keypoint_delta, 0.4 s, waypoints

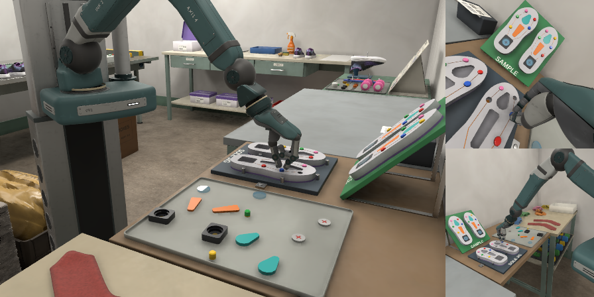R 147 335 830, 1 100 5, 86 2 -51, 0, tips 15 37 124, 16 55 126, 6 43 74. Camera 388, 0 34 94, 100 0 0

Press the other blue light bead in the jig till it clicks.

R503510504492501491493501494t500506499i501494499m499500500
